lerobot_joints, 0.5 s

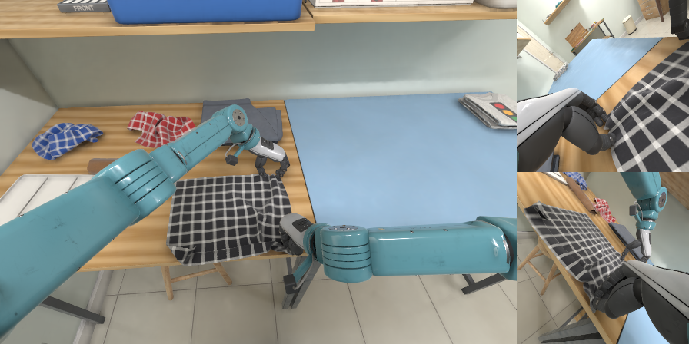R joints 74 30 -103 123 22 -70 77, 392 -28 807, 0 0 -100, 87 50 0, 0, tips 16 41 123, 21 56 125, 5 57 125. L joints 69 3 -50 32 79 -63 -66, 618 42 795, 1 -2 -100, -23 97 -3, 25, tips 16 -28 123, 21 -66 125, 4 -69 125. Torso joints 279. Base. Head 9 49. Camera 156 12 1331, 65 10 -75, 15 -99 0
{"right_j1.pos": 74.1, "right_j2.pos": 29.9, "right_j3.pos": -102.8, "right_j4.pos": 122.8, "right_j5.pos": 21.8, "right_j6.pos": -70.2, "right_j7.pos": 77.2, "right_grip.pos": 0, "right_thumb_x.pos": 16.0, "right_thumb_y.pos": 41.1, "right_thumb_z.pos": 122.9, "right_index_x.pos": 20.8, "right_index_y.pos": 56.2, "right_index_z.pos": 125.0, "right_middle_x.pos": 4.6, "right_middle_y.pos": 56.7, "right_middle_z.pos": 124.6, "left_j1.pos": 69.1, "left_j2.pos": 2.9, "left_j3.pos": -50.4, "left_j4.pos": 31.8, "left_j5.pos": 78.8, "left_j6.pos": -62.6, "left_j7.pos": -66.1, "left_grip.pos": 26, "left_thumb_x.pos": 15.5, "left_thumb_y.pos": -27.8, "left_thumb_z.pos": 123.3, "left_index_x.pos": 21.1, "left_index_y.pos": -66.1, "left_index_z.pos": 124.5, "left_middle_x.pos": 4.1, "left_middle_y.pos": -69.0, "left_middle_z.pos": 125.1, "t1.pos": 278.8, "forward.pos": 0.0, "left.pos": 0.0, "turn_left.pos": 0.0, "pan.pos": 8.7, "tilt.pos": 48.8}

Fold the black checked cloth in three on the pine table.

{"right_j1.pos": 74.2, "right_j2.pos": 29.9, "right_j3.pos": -102.8, "right_j4.pos": 122.8, "right_j5.pos": 21.9, "right_j6.pos": -70.2, "right_j7.pos": 77.1, "right_grip.pos": 0, "right_thumb_x.pos": 16.2, "right_thumb_y.pos": 45.4, "right_thumb_z.pos": 121.7, "right_index_x.pos": 20.6, "right_index_y.pos": 52.3, "right_index_z.pos": 123.7, "right_middle_x.pos": 4.6, "right_middle_y.pos": 54.9, "right_middle_z.pos": 123.8, "left_j1.pos": 68.6, "left_j2.pos": 3.3, "left_j3.pos": -50.5, "left_j4.pos": 32.4, "left_j5.pos": 78.5, "left_j6.pos": -62.5, "left_j7.pos": -65.9, "left_grip.pos": 10, "left_thumb_x.pos": 16.0, "left_thumb_y.pos": -41.0, "left_thumb_z.pos": 120.8, "left_index_x.pos": 21.0, "left_index_y.pos": -59.2, "left_index_z.pos": 123.0, "left_middle_x.pos": 4.1, "left_middle_y.pos": -64.4, "left_middle_z.pos": 124.1, "t1.pos": 278.6, "forward.pos": 0.0, "left.pos": 0.0, "turn_left.pos": 0.0, "pan.pos": 8.7, "tilt.pos": 48.8}
